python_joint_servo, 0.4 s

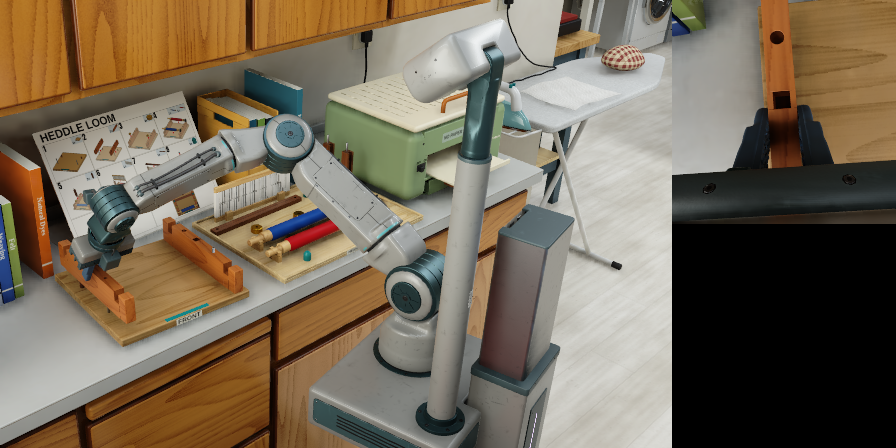R joints 1 52 65 84 -80 74 -87, 640 302 91, 50 -14 -86, -28 -96 0, 22. Torso joints 496. Base. Camera -546 1293 1017, 47 -75 -47, -83 -55 5
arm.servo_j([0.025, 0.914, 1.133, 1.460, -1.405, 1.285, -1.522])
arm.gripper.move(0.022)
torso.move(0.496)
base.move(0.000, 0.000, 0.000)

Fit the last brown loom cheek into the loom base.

arm.servo_j([0.025, 0.950, 1.123, 1.486, -1.443, 1.269, -1.486])
arm.gripper.move(0.000)
